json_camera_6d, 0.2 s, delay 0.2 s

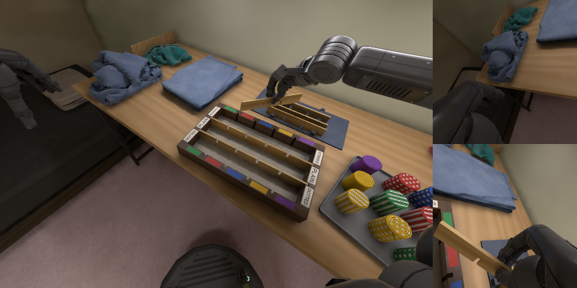R 196 -156 560, -4 54 84, -26 -82 51, 1, tips 15 40 124, 23 56 125, 7 55 125, -10 43 55, -22 42 51. L -368 -87 342, -3 61 79, 19 78 -60, 96, tips 15 12 123, 21 -106 124, 4 -106 125, -13 -107 122, -28 -104 102. Base. Head -11 43. Camera 467, 3 -61 -79
{"right": {"position": [0.196, -0.156, 0.560], "rotation": [-0.966, 0.194, -0.173, -0.256, -0.821, 0.510], "gripper": 0.001, "thumb": [0.015, 0.040, 0.124], "index": [0.023, 0.056, 0.125], "middle": [0.007, 0.055, 0.125], "ring": [-0.010, 0.043, 0.055], "little": [-0.022, 0.042, 0.051]}, "left": {"position": [-0.368, -0.087, 0.342], "rotation": [0.981, -0.135, 0.143, 0.194, 0.780, -0.595], "gripper": 0.096, "thumb": [0.015, 0.012, 0.123], "index": [0.021, -0.106, 0.124], "middle": [0.004, -0.106, 0.125], "ring": [-0.013, -0.107, 0.122], "little": [-0.028, -0.104, 0.102]}, "base": [0.000, 0.000, 0.000], "head": [-0.197, 0.753]}

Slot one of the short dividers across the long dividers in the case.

{"right": {"position": [0.129, -0.128, 0.538], "rotation": [-0.833, 0.424, -0.355, -0.547, -0.721, 0.425], "gripper": 0.000, "thumb": [0.017, 0.055, 0.118], "index": [0.022, 0.049, 0.122], "middle": [0.005, 0.049, 0.122], "ring": [-0.010, 0.043, 0.056], "little": [-0.021, 0.041, 0.052]}, "left": {"position": [-0.368, -0.087, 0.342], "rotation": [0.981, -0.135, 0.143, 0.194, 0.781, -0.594], "gripper": 0.096, "thumb": [0.015, 0.012, 0.123], "index": [0.021, -0.106, 0.124], "middle": [0.004, -0.106, 0.125], "ring": [-0.013, -0.107, 0.122], "little": [-0.028, -0.104, 0.102]}, "base": [0.000, 0.000, 0.000], "head": [-0.197, 0.753]}
